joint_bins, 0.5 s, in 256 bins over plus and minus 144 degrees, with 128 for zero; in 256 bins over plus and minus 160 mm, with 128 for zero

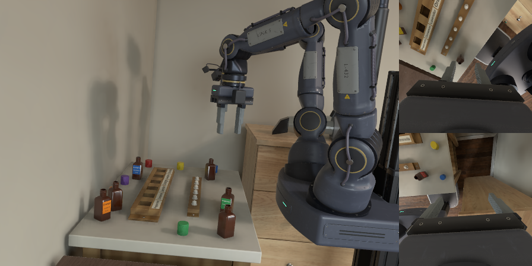R joints 15 1 -4 97 -19 76 -16, 357 -399 243, 0 0 -100, 0 -100 0, 110. L joints -28 17 8 105 -19 72 -20, 361 65 225, 0 0 -100, -89 -45 1, 46. Torso joints 494. Base. Camera 434 1077 383, 1 -99 -17, -100 -2 8

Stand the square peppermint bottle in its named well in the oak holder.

128 128 128 128 128 128 128 255 139 132 127 141 121 110 91 106 128 128 128 128
